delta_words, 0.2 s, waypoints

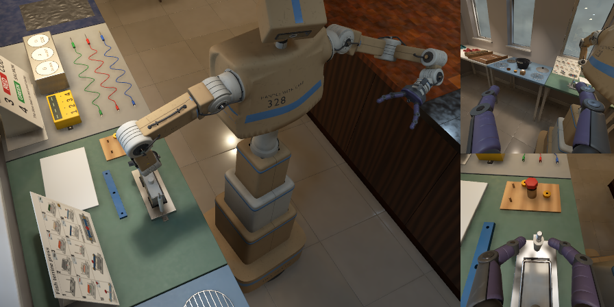R -336 1416 1093, -29 74 60, 90 0 44, 37, tips 0 -27 146, 0 26 146. L 637 1079 1066, -70 14 -70, -71 -19 68, 126, tips 0 75 146, 0 -74 147. Base. Camera 1528, 2 78 62, 100 -3 0

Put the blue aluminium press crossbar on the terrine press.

R up 30 near 10 tipaway 0 open 4t500498500i500502500 L right 0 B500500500
